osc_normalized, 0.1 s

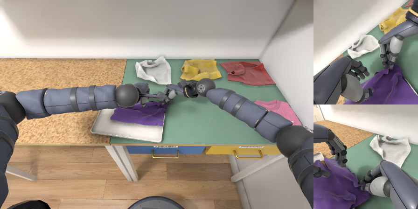R 583 17 835, -28 53 -80, 89 46 0, 0, tips 14 44 125, 22 54 127, 4 53 127, -13 47 122, -27 49 109. L 547 92 880, 13 -7 -99, -99 1 -13, 28, tips 15 -25 124, 21 -68 125, 4 -68 125, -12 -68 122, -28 -71 109. Base. Head 5 52. Camera 125 6 1401, 61 5 -79, 9 -100 0

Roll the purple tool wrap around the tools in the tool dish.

[0.000, 0.000, 0.000, 0.000, 0.000, 0.000, 1.00, 0.000, 0.000, 0.000, 0.000, 0.000, 0.000, 0.000, 0.000, 0.000, 0.000, 0.000, 0.000, 0.000, 0.000, 0.000, 0.033, 0.093, -0.006, 0.020, 0.033, -0.020, 0.41, 0.000, 0.000, 0.000, 0.000, 0.000, 0.000, 0.000, 0.000, 0.000, 0.000, 0.000, 0.000, 0.000, 0.000, 0.000, 0.000, 0.000, 0.000, 0.000, 0.000]
